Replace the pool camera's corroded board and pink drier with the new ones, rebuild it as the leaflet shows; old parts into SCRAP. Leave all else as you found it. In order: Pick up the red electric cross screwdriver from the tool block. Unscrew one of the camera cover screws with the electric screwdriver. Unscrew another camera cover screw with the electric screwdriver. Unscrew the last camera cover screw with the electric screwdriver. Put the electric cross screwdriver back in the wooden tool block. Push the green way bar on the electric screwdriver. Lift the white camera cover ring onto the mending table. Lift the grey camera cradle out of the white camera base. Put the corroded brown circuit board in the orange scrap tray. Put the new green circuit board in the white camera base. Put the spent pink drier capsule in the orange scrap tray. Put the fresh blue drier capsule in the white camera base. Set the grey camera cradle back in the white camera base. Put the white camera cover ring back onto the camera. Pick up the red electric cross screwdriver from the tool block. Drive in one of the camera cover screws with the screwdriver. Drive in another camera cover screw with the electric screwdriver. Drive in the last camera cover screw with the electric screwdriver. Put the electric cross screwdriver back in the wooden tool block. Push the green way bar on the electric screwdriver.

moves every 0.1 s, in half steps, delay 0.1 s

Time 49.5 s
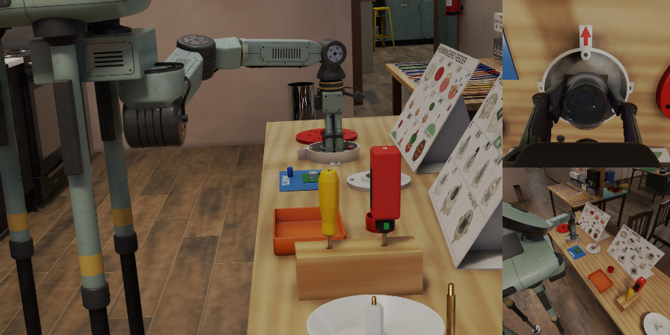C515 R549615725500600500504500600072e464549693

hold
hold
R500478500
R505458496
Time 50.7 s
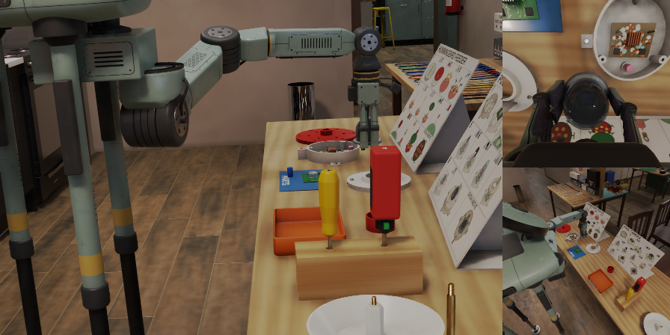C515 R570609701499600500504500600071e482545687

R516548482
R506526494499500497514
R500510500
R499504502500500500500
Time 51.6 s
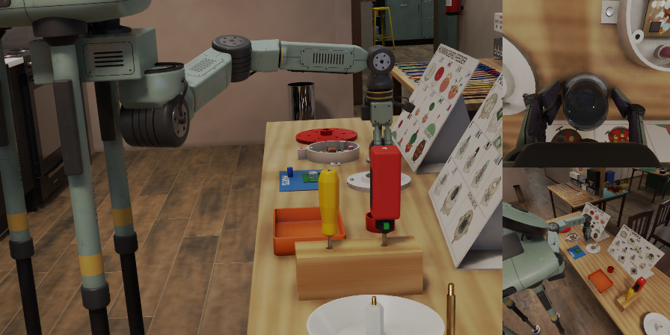C515 R575619696500600500504500600085e486550687

R500476500
R500450500
R500430500
R497428501500504500460
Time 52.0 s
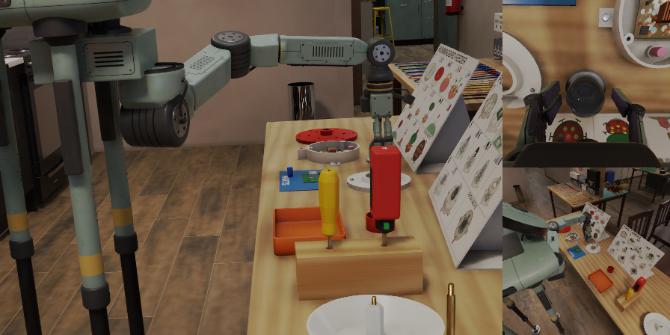C515 R575612696500600500504500600086e486547686

R489432510500530500460
R478444524500556500460
R457470546499570502460
R443494561499570502461
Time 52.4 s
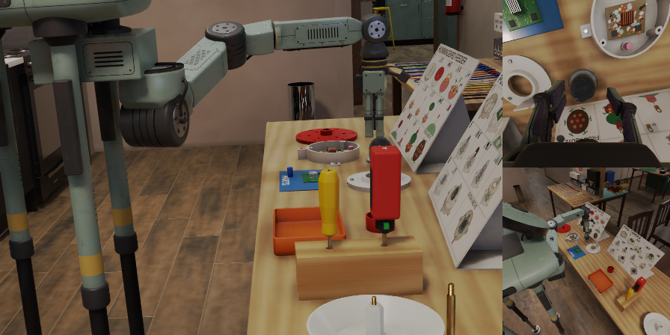C515 R572599699500600500530499595066e483542686

R447510559500572500500
R457514546500574500500
R461518539500576500500
R458522545502578501500
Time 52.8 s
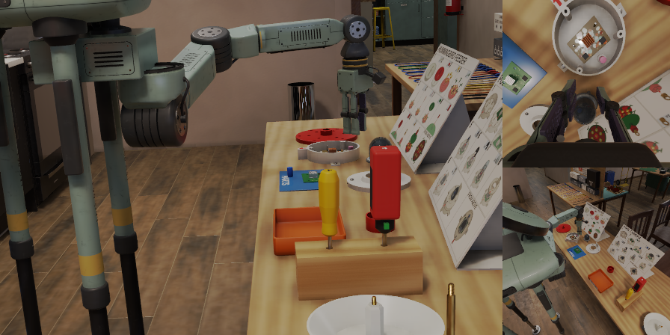C515 R562600710500600500574500568032e474544690

R455526550502578501500
R455528550500574500500
R456530548499570502500
R460524541500562500500
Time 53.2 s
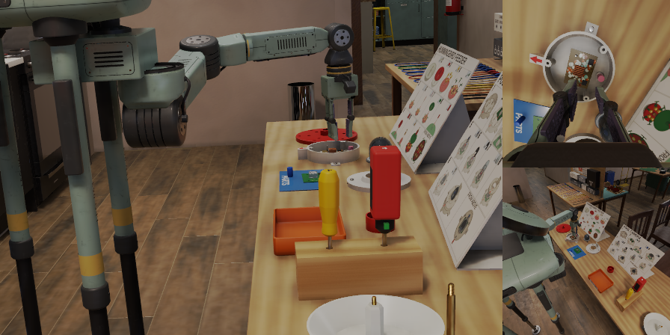C515 R552606720501600500598499520032e467549693

R475516525502538501500
R492504509502514501500
hold
R500500500
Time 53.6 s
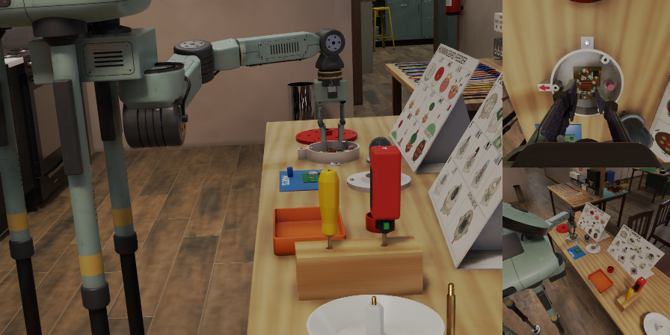C515 R548609725500600500600500496032e463551694

R500502500
R500516500498498499500
R501530498
R498538499
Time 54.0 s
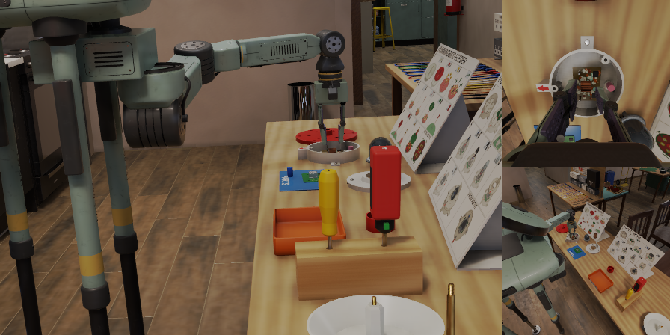C515 R548611725500600500600500497032e463552694

R500534500
R500518500
R500506500
R500500500
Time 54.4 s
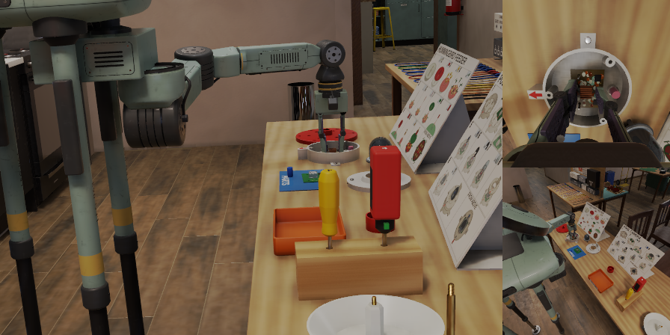C515 R548616724500600500600500497032e463555695

R500500500500498500477
hold
hold
hold
hold
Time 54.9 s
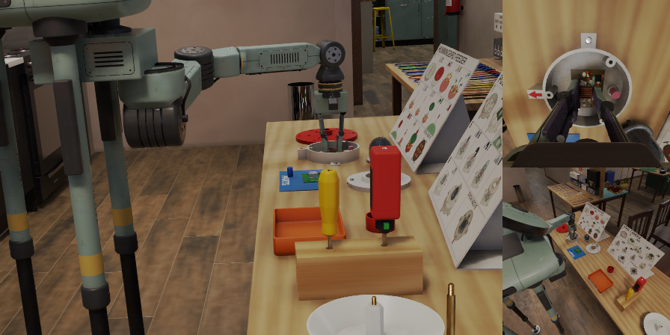C515 R548616725500600500600500498020e463555695

hold
hold
hold
hold
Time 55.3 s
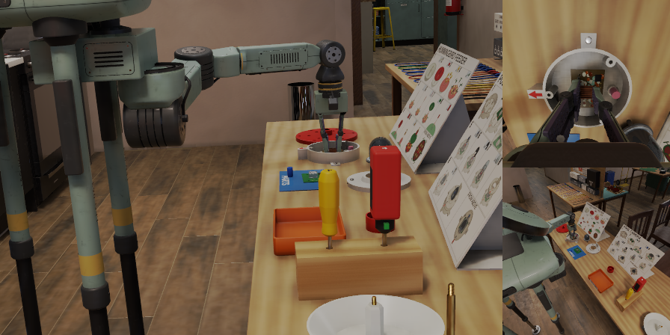C515 R548616724500600500600500498019e463555695

hold
R500478500
R500458493
R494452461
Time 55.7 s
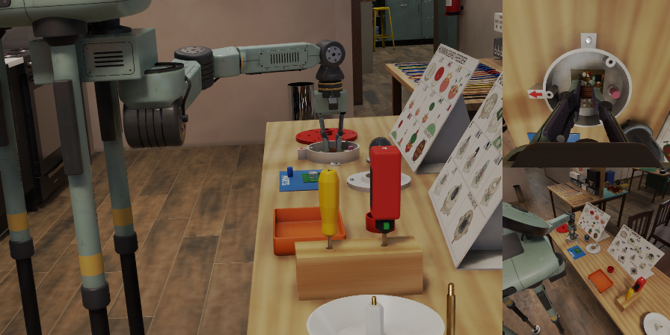C515 R548615724500600500600500498019e463554695

R486462421
R479476395
R476488379
R474496371
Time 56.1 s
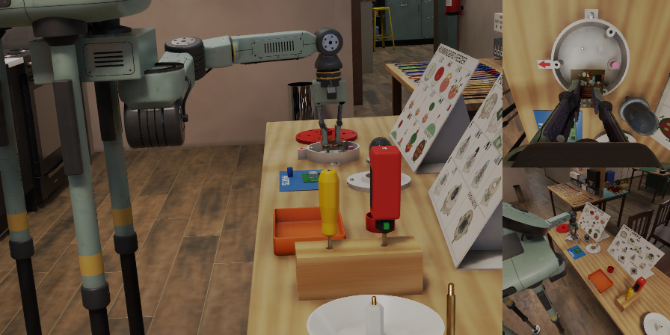C515 R546607711501600501600499498019e457549694

R476498372
R475498374
R476500369
R474498371e500476493
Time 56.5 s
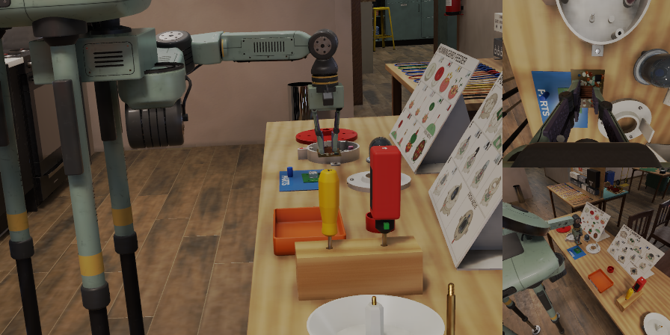C515 R541606685501600501600499498019e451545694

R474498371
R474498371
R474500368
R476500372e543506499
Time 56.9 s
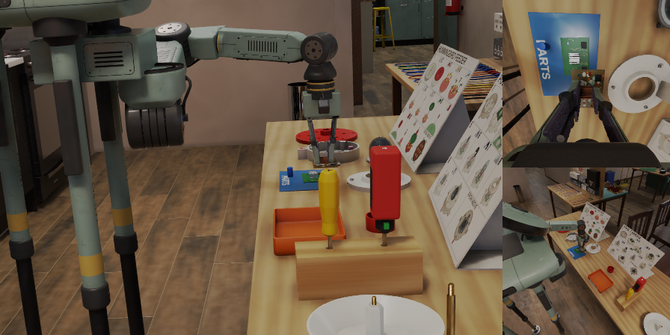C515 R536606658500600501600500498019e452540692

R477500375e558516498
R476498372
R476498369
R476498369e592500477
